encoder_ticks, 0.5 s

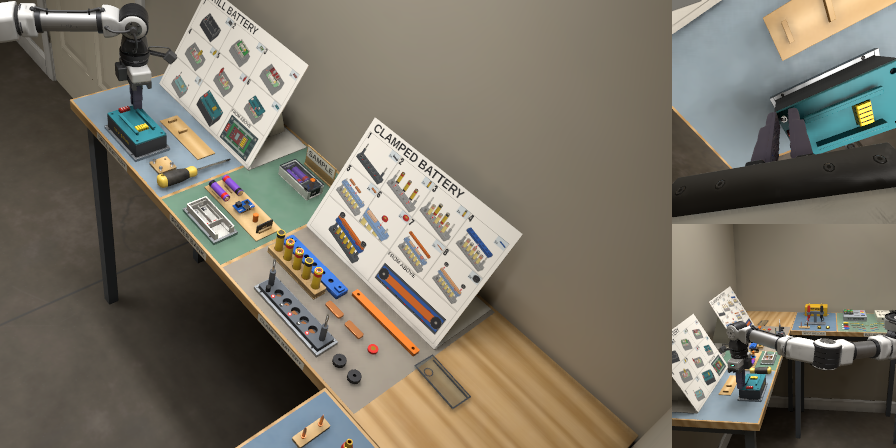R joints -44 96 89 74 -96 -93 163, 849 74 65, 0 0 -100, -23 -97 0, 13. Torso joints 567. Base. Camera 144 -1223 1111, 56 46 -69, 74 -65 17
1546,3141,3057,2890,961,987,3903,13,567,0,0,2048

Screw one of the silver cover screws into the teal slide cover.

1546,3163,3069,2888,935,995,3388,13,567,0,0,2048
